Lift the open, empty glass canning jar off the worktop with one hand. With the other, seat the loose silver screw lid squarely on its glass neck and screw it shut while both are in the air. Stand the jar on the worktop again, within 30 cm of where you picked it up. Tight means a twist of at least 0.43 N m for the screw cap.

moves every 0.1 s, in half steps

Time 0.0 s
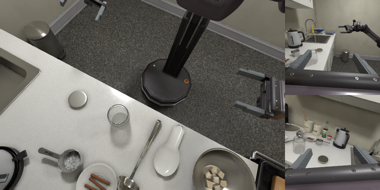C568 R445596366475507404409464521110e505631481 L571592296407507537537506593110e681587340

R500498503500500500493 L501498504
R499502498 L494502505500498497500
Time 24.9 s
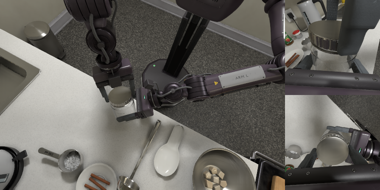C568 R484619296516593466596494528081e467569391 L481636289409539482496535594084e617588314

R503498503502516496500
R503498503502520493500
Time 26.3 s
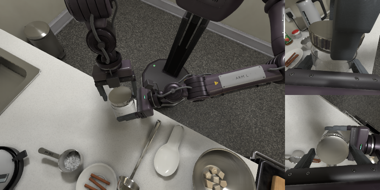C568 R484619296516593466598489516101e467568391 L481636290410539483497534594083e617588314

R503498503
hold
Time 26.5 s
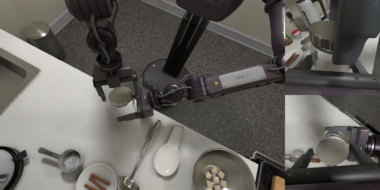C568 R484619296515593467598490516103e467568391 L481636290410539484498534594083e617588314

R501492504
R499480508e500480503
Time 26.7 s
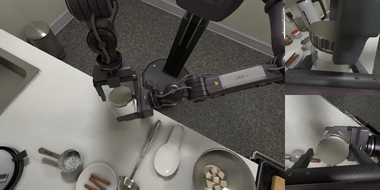C568 R484619296515593467598490516103e467568391 L481636289410539484498534594083e617588314

R496466517498502501500e495464509 L498498504501498502500
R488454526495502504500e486456524 L491502505505492503500
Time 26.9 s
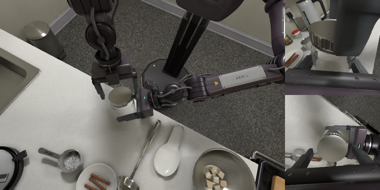C568 R483615297515593466598490516103e466564393 L481636289409539483497534594083e616588314

R476454530490506510500e476464540 L484506506509486505500
R463470531484510518500e468478555 L475508508513480510500
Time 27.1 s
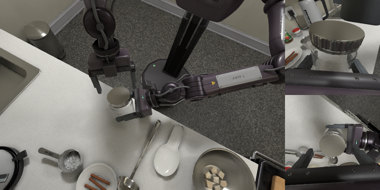C568 R481610300510592462599495514103e463560398 L479637290410538480492530595083e615590314

R457488530479512525500e467484561 L471514506519472513500
R458496527478512526500e470494561 L470522507524466516500
